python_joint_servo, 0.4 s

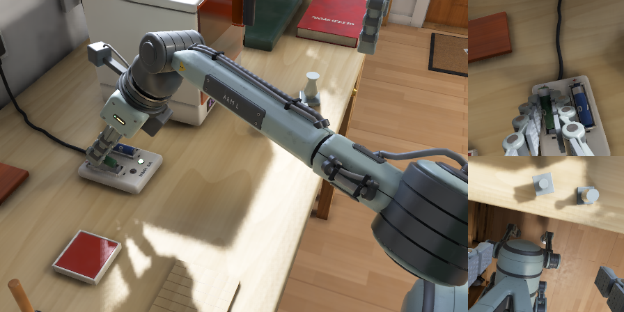R joints 152 20 -121 79 -34 100 -132, 475 -80 1079, 0 0 -100, 0 -100 0, 116. L joints 121 19 -124 55 110 -60 30, 818 167 936, 56 -2 -82, -3 -100 0, 13. Torso joints 199. Camera 440 620 1433, 25 -70 -67, -94 -35 1
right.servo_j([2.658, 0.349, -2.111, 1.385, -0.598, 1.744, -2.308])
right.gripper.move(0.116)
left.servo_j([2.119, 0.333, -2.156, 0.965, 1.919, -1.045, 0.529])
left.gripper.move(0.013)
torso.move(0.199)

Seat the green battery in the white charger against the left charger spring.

left.servo_j([2.079, 0.293, -2.129, 0.860, 1.960, -1.138, 0.458])
left.gripper.move(0.000)
